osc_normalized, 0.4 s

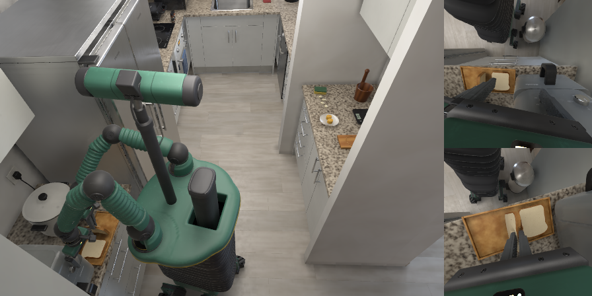R 465 139 1015, -4 25 -97, -16 95 25, 8. L 337 305 1153, 14 0 -99, 0 100 0, 110. Base. Camera -437 588 2352, 22 -63 -74, -96 -27 -5

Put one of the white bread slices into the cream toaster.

[0.027, -0.129, -0.053, 0.052, 0.009, 0.000, 0.84, 0.000, 0.000, 0.000, 0.000, 0.000, 0.000, -1.00, 0.000, 0.000, 0.000]
